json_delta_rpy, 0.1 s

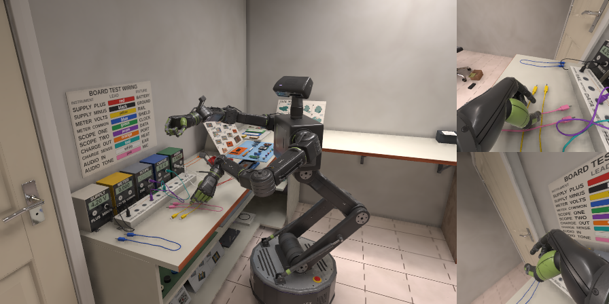R 635 233 365, 19 89 -42, 96 -7 28, 12, tips 15 28 124, 15 66 126, 7 43 74, -10 40 66, -22 39 59. L 577 220 46, 66 -7 -75, -12 -99 -1, 10, tips 15 -29 124, 15 -64 125, 6 -44 75, -10 -40 66, -21 -39 60. Base. Camera 554 1401 665, -12 -94 -32, -99 13 -2

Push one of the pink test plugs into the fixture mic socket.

{"left": {"position": {"x": 12.3, "y": -2.2, "z": -5.9}}}
